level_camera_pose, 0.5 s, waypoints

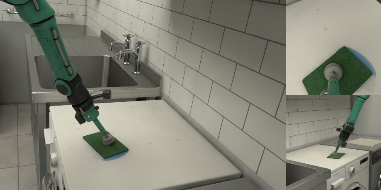R -47 549 858, 54 83 12, 8 10 -99, 40. Camera 550, 4 38 92, 99 -11 0
R488637465554583512508510401040

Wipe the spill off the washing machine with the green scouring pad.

R485638456554583510504510401040
